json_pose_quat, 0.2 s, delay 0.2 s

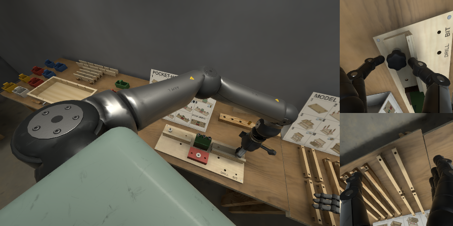R 518 -433 121, 0 0 -100, 0 100 0, 126, tips 0 -75 145, 23 74 147, 0 74 147, -23 74 147. L 541 -56 80, 0 1 -100, -100 3 0, 44, tips 0 31 145, 23 -102 129, 0 -30 147, -23 -103 129. Base. Head 42 53. Camera 112 46 732, 45 41 -80, 67 -75 0
{"right": {"position": [0.518, -0.433, 0.121], "rotation": [0.000, -0.001, 1.000, 0.000], "gripper": 0.126, "thumb": [0.000, -0.075, 0.145], "index": [0.023, 0.074, 0.147], "middle": [0.000, 0.074, 0.147], "ring": [-0.023, 0.074, 0.147]}, "left": {"position": [0.541, -0.056, 0.080], "rotation": [0.002, -0.695, 0.719, 0.003], "gripper": 0.044, "thumb": [0.000, 0.031, 0.145], "index": [0.023, -0.102, 0.129], "middle": [0.000, -0.030, 0.147], "ring": [-0.023, -0.103, 0.129]}, "base": [0.000, 0.000, 0.000], "head": [0.728, 0.918]}

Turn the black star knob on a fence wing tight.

{"left": {"rotation": [0.001, -0.694, 0.720, 0.003], "gripper": 0.017, "thumb": [0.000, 0.024, 0.145], "index": [0.023, -0.102, 0.130], "middle": [0.000, -0.023, 0.147], "ring": [-0.023, -0.102, 0.129]}, "head": [0.727, 0.918]}
